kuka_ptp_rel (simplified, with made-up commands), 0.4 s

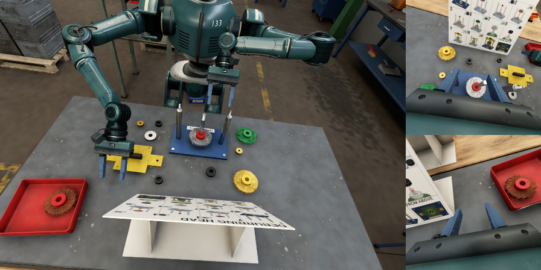R joints 90 39 -110 84 -134 44 -108, 667 -224 91, 72 0 -70, -1 -100 0, 53. L joints 109 37 -98 140 -122 91 -76, 410 103 241, 72 0 -69, 0 -100 1, 64. Torso joints 430. Base. Camera 949 25 713, -63 5 -78, -7 99 12

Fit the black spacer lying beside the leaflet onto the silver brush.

R: PTP_REL {A1 -3.43, A2 -3.83, A3 0.37, A4 7.22, A5 -7.08, A6 -0.05, A7 2.74}
L: PTP_REL {A1 -2.58, A2 13.53, A3 -2.87, A4 -7.08, A5 -4.63, A6 -11.89, A7 -16.37}
